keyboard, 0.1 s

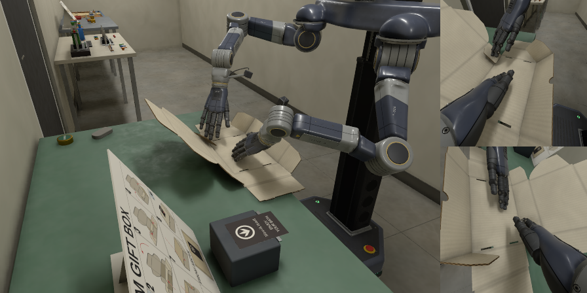R 1 493 1095, 9 96 27, -31 29 -91, 30, tips 56 104 75, 27 143 96, 5 153 101, -17 142 101, -40 123 85. L 140 527 919, 38 83 40, 86 -16 -49, 30, tips 56 -104 74, 27 -144 97, 4 -154 102, -18 -146 96, -39 -123 85. Base. Camera 1328, -1 48 88, 100 2 0

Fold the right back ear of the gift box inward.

R> d8 r14 w12 k2 q3 j1 x1 L> x1
